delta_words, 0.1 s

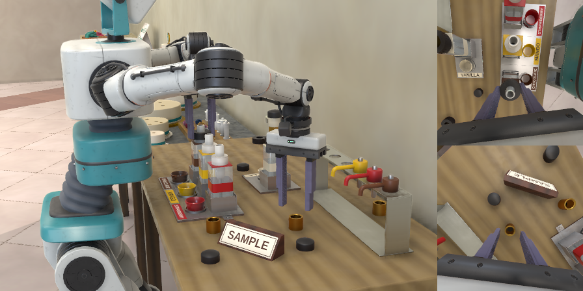R 166 480 1289, 0 100 0, -85 0 53, 56. L -61 396 1659, 0 100 0, -91 0 -41, 53. Base. Camera 1364, -1 25 97, 100 3 0

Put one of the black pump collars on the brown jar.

R right 0 L down 2 open 12 B500500500
